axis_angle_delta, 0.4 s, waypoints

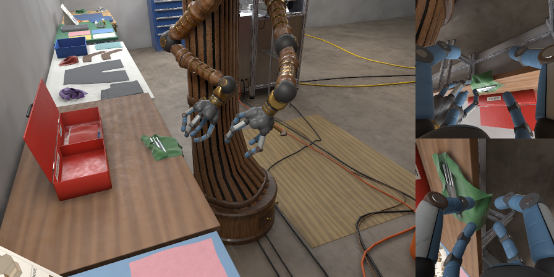R -24 -443 887, -45 -49 -75, 88 -9 -47, 57, tips 0 -38 178, 38 0 178, 0 38 179, -38 0 179. L 241 -474 932, -56 -12 -82, 71 -57 -40, 119, tips 0 70 179, 70 0 179, 0 -69 179, -69 0 179. Base. Camera 654 -1505 1599, -42 75 -51, 88 47 -3

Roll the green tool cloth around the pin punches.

right position: -0.8 -5.0 4.1; rotation: 0.77 -0.64 0.00 5.7; gripper: 7.2; thumb: 0.0 -0.9 0.0; index: 0.9 0.0 0.0; middle: 0.0 1.0 0.0; ring: -0.9 0.0 0.0
left position: 0.0 0.0 0.0; gripper: 11.9; thumb: 0.0 0.0 0.0; index: 0.0 0.0 0.0; middle: 0.0 0.0 0.0; ring: 0.0 0.0 0.0
base: 0.0 0.0 0.0
